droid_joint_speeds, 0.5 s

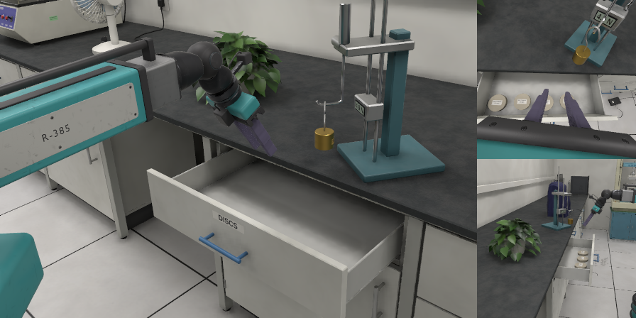R joints 41 91 57 -7 -61 -166, 570 -485 292, 31 -41 -86, -79 -61 1, 42. Torso joints 587. Camera -469 -459 792, 89 3 -45, 0 -100 -6

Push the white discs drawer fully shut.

[-0.29, -0.19, -0.052, -0.03, 0.00, 0.16, 0.86, 0.000]
